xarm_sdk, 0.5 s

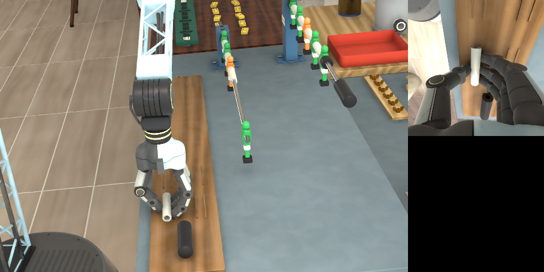R 590 -358 24, 0 0 -100, 99 13 0, 17, tips 0 -22 176, 30 18 179, 0 18 178, -30 18 178. Camera 853 -1588 873, -11 87 -48, 99 9 -8
arm.set_servo_cartesian([590.2, -357.7, 23.9, -179.8, -0.2, 97.7])
arm.set_gripper_position(94)
arm.move_thumb(0.0, -22.4, 176.0)
arm.move_index(30.3, 17.6, 178.6)
arm.move_middle(0.0, 17.7, 178.4)
arm.move_ring(-30.3, 18.3, 178.2)

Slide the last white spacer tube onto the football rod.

arm.set_servo_cartesian([593.2, -356.7, 28.9, -179.8, -0.1, 97.8])
arm.set_gripper_position(0)
arm.move_thumb(0.0, 20.4, 150.3)
arm.move_index(30.3, -6.1, 167.7)
arm.move_middle(0.0, -3.8, 168.3)
arm.move_ring(-30.3, -5.0, 167.4)
